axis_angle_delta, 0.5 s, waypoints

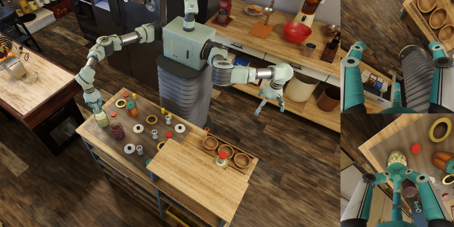R 641 -246 174, 0 0 -100, -52 86 0, 13, tips 0 -15 146, 12 7 146, -14 7 146. L 163 587 281, 0 0 -100, 96 -27 0, 142, tips 0 82 147, 71 -41 147, -71 -41 147. Base. Camera 1094 626 1221, -50 -36 -79, -57 82 -1

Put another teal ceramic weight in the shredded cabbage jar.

right position: -0.1 0.0 -0.7; rotation: -0.81 -0.19 0.56 0.2; gripper: 0.0; thumb: 0.0 1.1 -0.5; index: -1.7 -0.9 -1.0; middle: 1.7 -0.8 -1.0
left position: 0.0 0.0 0.0; rotation: -0.93 0.37 -0.09 0.1
base: 0.0 0.0 0.0
